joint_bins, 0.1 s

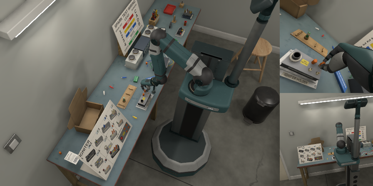R joints 100 59 135 -54 0, 11 -380 82, -1 -4 -100, -16 -99 4, 2, tips 16 34 125, 16 58 126, 7 44 65. Torso joints 791. Base. Camera 1027 38 1614, -52 -24 -82, -41 91 0

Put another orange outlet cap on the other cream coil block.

128 130 126 127 128 0 128 128 128 128 128 128 128 128 128 128 128 128 128
